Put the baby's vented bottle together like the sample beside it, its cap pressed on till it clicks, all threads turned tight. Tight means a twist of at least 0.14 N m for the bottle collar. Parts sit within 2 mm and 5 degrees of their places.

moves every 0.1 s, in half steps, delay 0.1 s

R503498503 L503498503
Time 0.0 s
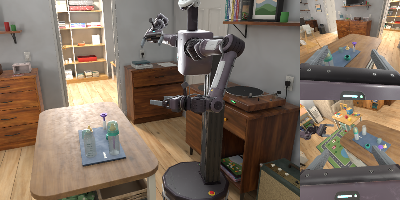C518 R498545655474550417408513537110e499540778 L507600548418507557557511581110e595536551

B501502501
B502507503
R501500501 B504515506
B506523510
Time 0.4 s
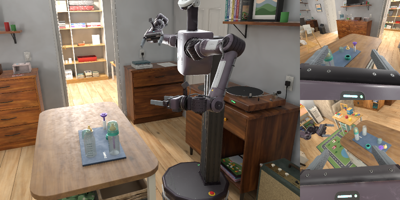C518 R498545651475549417407513536110e497540774 L508599544417507556556511582110e596536548

B508530513
B510536515
B511541517
B512546519
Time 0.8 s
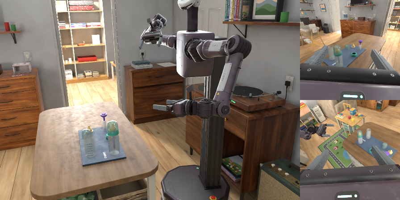C518 R496545632478550416406513532110e490540755 L511600526415507552553511584110e599536533

B513550521
B514553523
B515555524
B515557524
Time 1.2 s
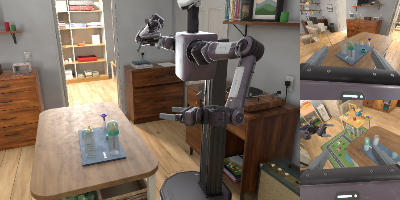C518 R496545602484550415404513525110e481540724 L518600497412507546547511588110e605536511

B515557524
B514559527
L492514479 B514556525
B514553522
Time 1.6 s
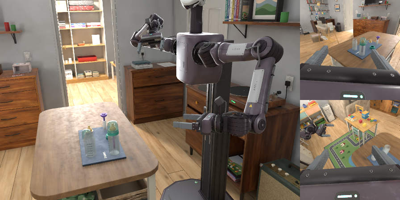C518 R499545572490549414402512518110e473539688 L529598469408507539540511591110e613538487

B513549520
B512544518
B511537516
B509532514
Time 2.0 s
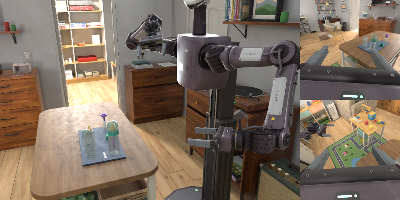C518 R501545546495550413402512512110e469540663 L537599445406507534535511593110e620537468

B507526511
B506520508
B504513506
B502506503
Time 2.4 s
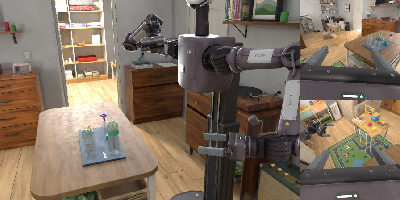C518 R503545533498550413401512509110e468540650 L542599433405507531532511594110e624538460

hold
hold
hold
hold
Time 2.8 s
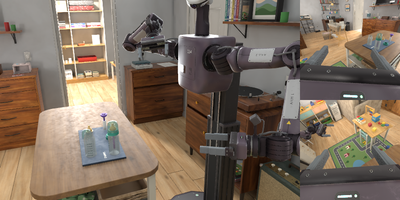C518 R503545535498549413401513509110e468540649 L542598435405507531532511594110e624538460

hold
hold
hold
hold
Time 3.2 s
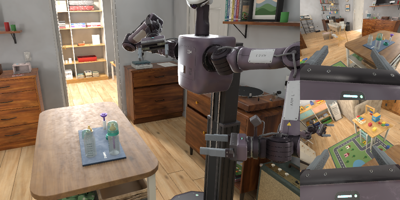C518 R503545534498550413401512509110e468540649 L542599434405507531532511594110e624538460

hold
hold
R498510493 L500510494
R498520493e505518515 L500522494e505508507
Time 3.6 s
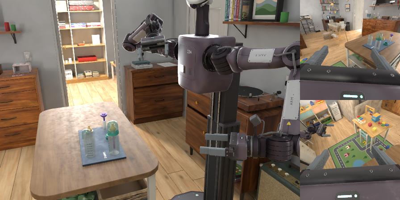C518 R503546534498550413401512509110e467540649 L542599434405507531532511594110e624538459

R498534496e505534515 L500538494e506522508
R498546496e507542517 L500548494e504530504
R498546496e507540517 L501548496e501530501
R498542496e507538517 L500544497e503528505
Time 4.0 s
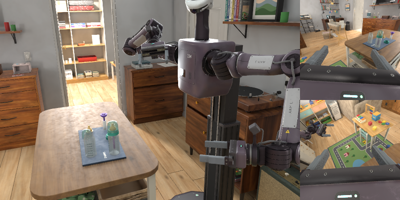C518 R503554534498550413401512509110e467548649 L542608434405507531532511594110e624547459

R498540496e505540515 L498544496e506528508
R498538496e506538514 L500542494e507526507
R498532496e506532514 L501534496e506520508
R498536496e506536514 L500538497e506524508
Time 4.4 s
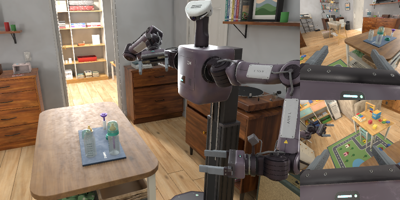C518 R503562534498550413401512509110e468556649 L542616434405507531532511594110e624555459

R498544496e505542515 L498546496e506532505
R498542496e505538515 L500544494e503530505
R498538496e506536514 L501542496e505526507
R498536496e505538512 L501540496e508526509
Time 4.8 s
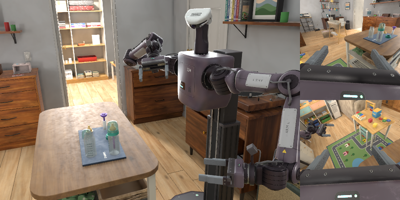C518 R503571534498550413401512509110e468565650 L542625434405507531532511594110e624563459

R498530496e505534510 L501532496e511522512
R498518496e506520511 L498518496e511508512
hold
L500506497
